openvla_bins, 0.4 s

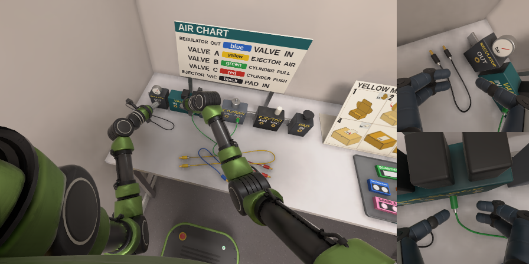R -12 -94 911, 10 18 98, 95 28 -14, 42, tips 0 -30 130, 12 30 130, -12 29 130. L -232 -97 877, -4 -21 98, 77 -63 -11, 40, tips 0 30 130, 12 -28 131, -12 -28 131. Base. Camera 781, 0 -54 -84

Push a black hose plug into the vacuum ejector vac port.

182 150 99 172 105 117 80 128 129 128 128 127 128 128 127 128 111 131 142 128 129 88 83 128 128 128 128 128 128 128 128 128 128 128 128
